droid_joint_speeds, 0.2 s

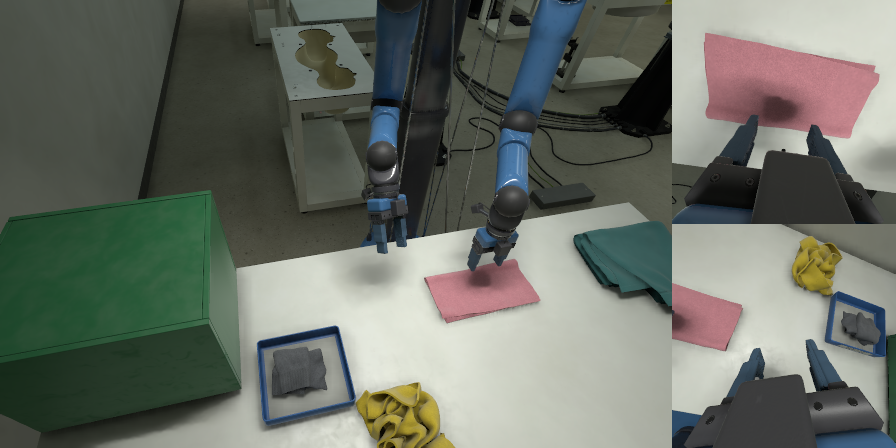R joints 21 -23 126 15 -66 -51, 417 -290 1019, 64 0 -77, 37 -88 31, 60. L joints -33 11 82 -2 -90 33, 449 -14 912, 5 0 -100, 0 -100 0, 70. Torso joints 840. Base. Camera 966 -563 1731, -67 15 -73, 22 98 1

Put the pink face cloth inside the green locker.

[0.00, -0.01, 0.01, 0.00, 0.00, 0.00, 0.36, 0.13, 0.36, -0.91, 0.10, 0.41, -0.16, 0.25, 0.000, 0.000, 0.000, 0.00]
